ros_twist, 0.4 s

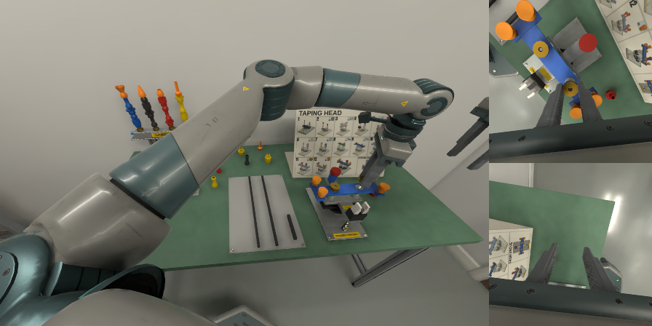R 773 -395 240, 0 0 -100, -86 -51 0, 50. L 629 -153 174, 0 0 -100, 100 3 0, 27. Base. Head 26 42. Camera 133 34 578, 66 33 -67, 44 -90 0

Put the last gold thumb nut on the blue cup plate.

right_twist: {linear: {x: -0.001, y: -0.001, z: 0.000}, angular: {x: 0.00, y: 0.00, z: 0.00}}
right_gripper: {position: 0.050}
left_twist: {linear: {x: 0.000, y: -0.002, z: -0.003}, angular: {x: 0.00, y: 0.01, z: 0.01}}
left_gripper: {position: 0.021}
cmd_vel: {linear: {x: 0.000, y: 0.000}, angular: {z: 0.000}}
head: {pan: 0.00, tilt: 0.00}
